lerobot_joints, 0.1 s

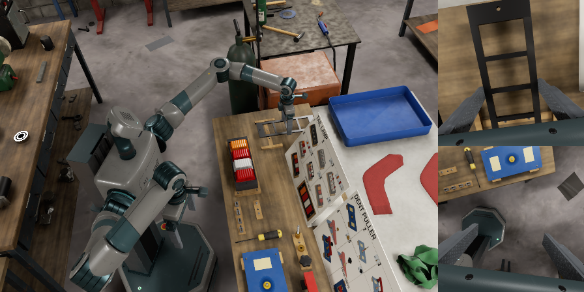R joints 148 48 -101 100 -44 115 -122, 417 -297 446, 0 0 -100, 0 -100 0, 128. L joints 113 64 -122 78 102 -82 33, 610 582 49, 0 -1 -100, 38 -93 1, 103. Torso joints 627. Base. Camera 805 -856 1541, -25 62 -75, 96 26 -11
{"right_j1.pos": 148.3, "right_j2.pos": 48.2, "right_j3.pos": -100.7, "right_j4.pos": 99.7, "right_j5.pos": -44.5, "right_j6.pos": 115.1, "right_j7.pos": -121.8, "right_grip.pos": 100, "left_j1.pos": 113.4, "left_j2.pos": 64.1, "left_j3.pos": -121.6, "left_j4.pos": 78.5, "left_j5.pos": 102.1, "left_j6.pos": -81.7, "left_j7.pos": 33.0, "left_grip.pos": 80, "t1.pos": 627.3, "forward.pos": 0.0, "left.pos": 0.0, "turn_left.pos": 0.0}

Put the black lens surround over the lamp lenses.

{"right_j1.pos": 148.3, "right_j2.pos": 48.2, "right_j3.pos": -100.7, "right_j4.pos": 99.7, "right_j5.pos": -44.5, "right_j6.pos": 115.1, "right_j7.pos": -121.8, "right_grip.pos": 100, "left_j1.pos": 119.1, "left_j2.pos": 63.4, "left_j3.pos": -119.1, "left_j4.pos": 77.6, "left_j5.pos": 103.0, "left_j6.pos": -90.0, "left_j7.pos": 33.2, "left_grip.pos": 73, "t1.pos": 627.3, "forward.pos": -0.1, "left.pos": 0.0, "turn_left.pos": 0.0}
